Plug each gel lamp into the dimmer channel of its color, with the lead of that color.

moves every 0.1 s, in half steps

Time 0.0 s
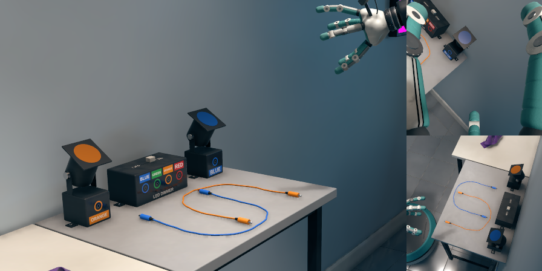C513 R585536667411534531539521590158t500410647i585472647m553573647r447573647l415472647e645441578

hold
Ri502499499l498499499
Ri510497495l490497495
Ri519494489l481494489
Ri518494489l482494489
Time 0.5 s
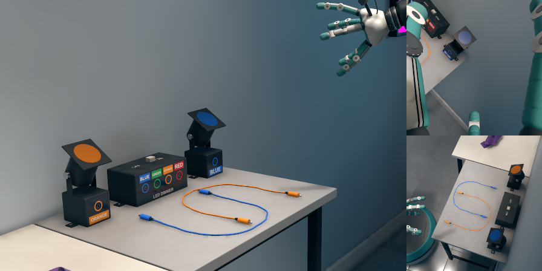C513 R585536667411534531539521590158t500410647i597468641m553573647r447573647l403468641e645441578

Ri516495489l484495489
Ri512496490l488496490
hold
Ri505499496l495499496
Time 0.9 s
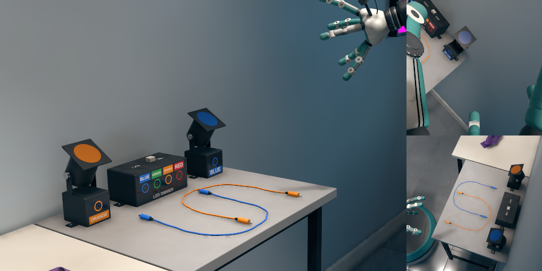C513 R585536667411534531539521590158t500410647i611464630m553573647r447573647l389464630e645441578

Ri502499498l498499498
R493502495496500498500t500504500m498497500r502497500
R478508487488500495500t500507500m496494500r504494500
R458518476478502490500t500510500m494492500r506492500
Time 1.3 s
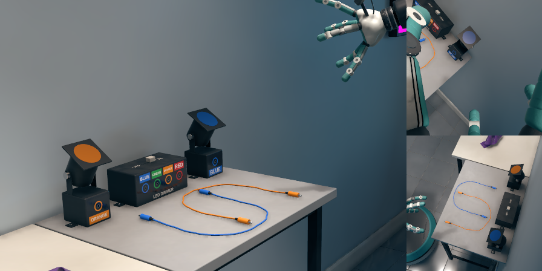C513 R582537665412538529540525588153t500415647i612463629m550568647r450568647l388463629e644440577

R439526466470502487500t500511500m494491500r506491500
R421532455464504483500t500509500m494491500r506491500
R410538448460508479500t500507500m494491500r506491500
R405540445462512478500t500505500m493491500r507491500
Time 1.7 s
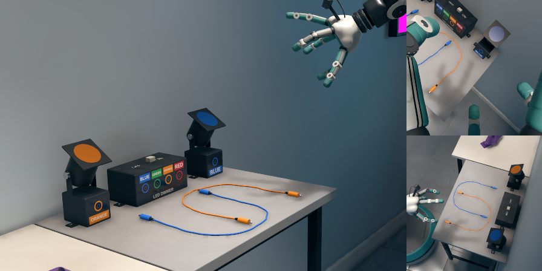C513 R565545655420557520549542577129t500427647i612463629m542558647r458558647l388463629e644440574

R405542445465514478500t500505500m493491500r507491500
R403542444469518479500t500506500m493491500r507491500
R403544444473522481500t500507500m493491500r507491500
R403544444478524484500t500508500m493491500r507491500
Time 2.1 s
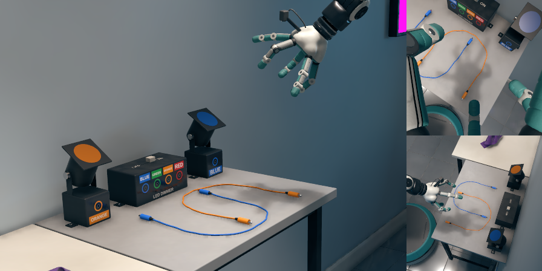C513 R544555643432572517566548558106t500434647i612463629m534547647r466547647l388463629e640441579

R405546445478528487500t500508500m493491500r507491500
R406550444479532491500t500509500m493490500r507490500
R407554445479536494500t500509500m493490500r507490500
R431542457485530498500t500508500m493490500r507490500
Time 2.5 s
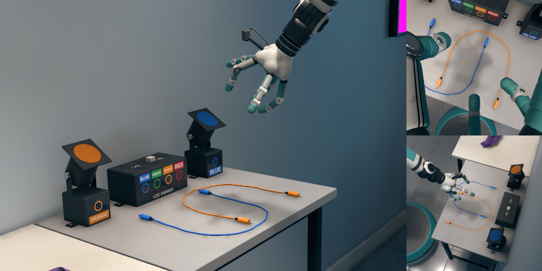C513 R523567631442579521580550533081t500445647i612463629m526536647r474536647l388463629e624444585

R463522476492518499500t500509500m493490500r507490500
R485508489496510501500t500510500m493490500r507490500
R489504494497506503500t500511500m493490500r507490500
R488504495498506501500t500511499m493490499r507490499
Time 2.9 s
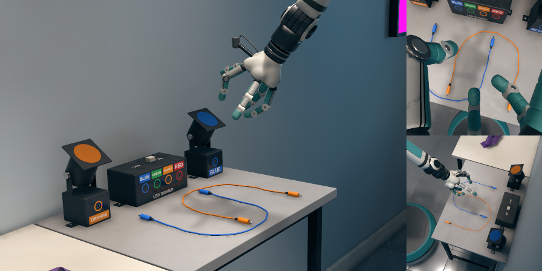C513 R519570628444579523582551525055t500456647i612463629m518525647r482525647l388463629e618445585

R488508492497506500500t500511499m493490499r507490499
R489508491497506500500t500512500m496495500r504495500
R488506492498506501500t500512500m497496500r503496500
R488506492498508501500t500511500m498497500r502497500
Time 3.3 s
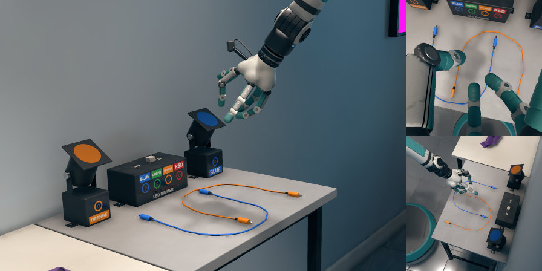C513 R515572626445580524583551520034t500471647i612463629m513518647r487518647l388463629e615447585

R488508492497508503500t500511500
R488506492497506503500t500501499m498498499r502498499
R488506492498506501500t500504498i499501501m496495498r504495498l501501501
R481514487497510503500t500502500i501500500m500499500r500499500l499500500
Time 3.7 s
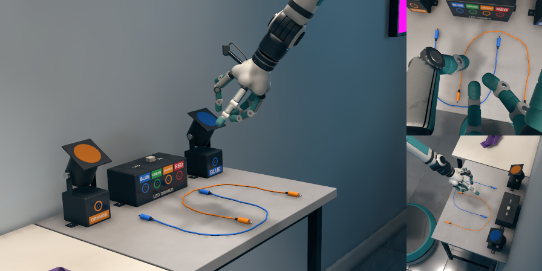C513 R512574624446580526584552514023t500477645i612463629m510515646r490515646l388463629e611448585

R454530471495524507500t500501500m500499500r500499500
R428544457492536509500t500503499i499500501m499498499r501498499l501500501
R414556447492540512500t500501501i499500501m501501501r499501501l501500501
R414562447490540516500t500500501m500501500r500501500
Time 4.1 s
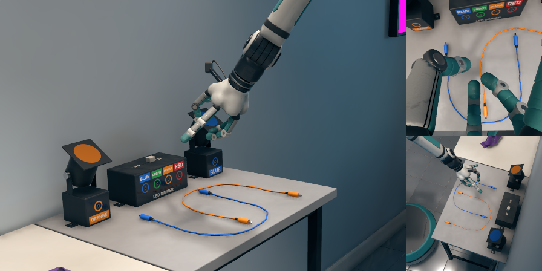C513 R496585615448578535581558490021t500479646i613463629m511514646r489514646l387463629e596456583

R418566449490536519500t500502499i498501501m499499499r501499499l502501501
R420568451489532520500t500501500i500501500m501501500r499501500l500501500
R422570454488528523500l499500499
R427570455488526523500t500500501i502499498m501502501r499502501
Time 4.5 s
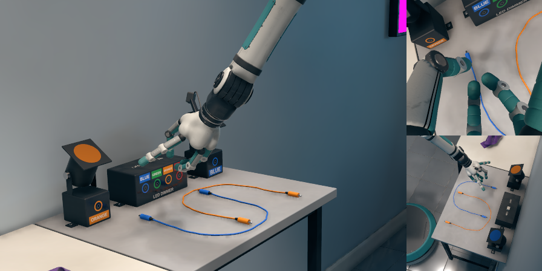C513 R478600605446573542566568467022t500480646i612464630m511515646r489515646l387464629e577472577

R439568466490522522500i501499499
R452560481493516517500
R470546497495508510500
R487530503
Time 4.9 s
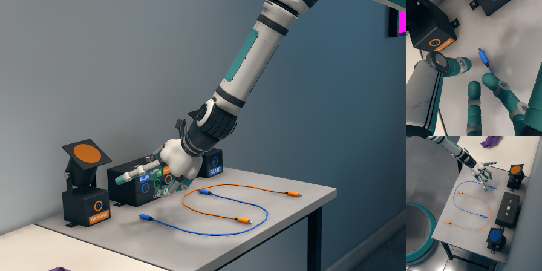C513 R469612601444570544555572457023t500480646i613463629m511516646r489516646l387463628e567487573

R497514505
hold
R504498502
hold
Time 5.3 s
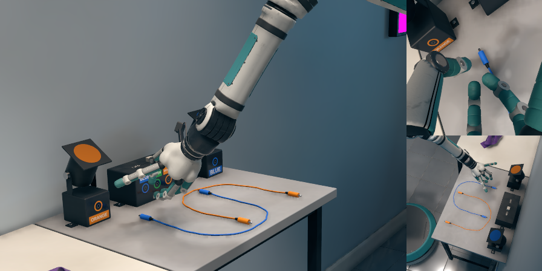C513 R468614601443570544555572457023t500480646i613463629m511516646r489516646l387463628e566488574

R503500503
R494510508
R486524515500502500500
R480538523
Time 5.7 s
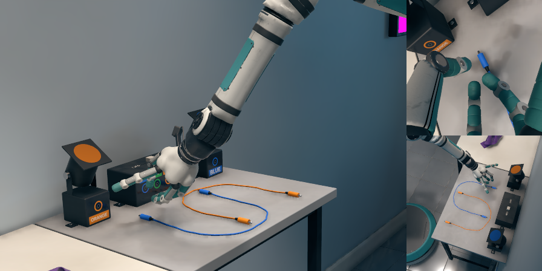C513 R466618603444570544555572457023t500480646i613463629m511516646r489516646l387463628e564492574

R475548527501502502500
R482548521
R491540511
R498530504
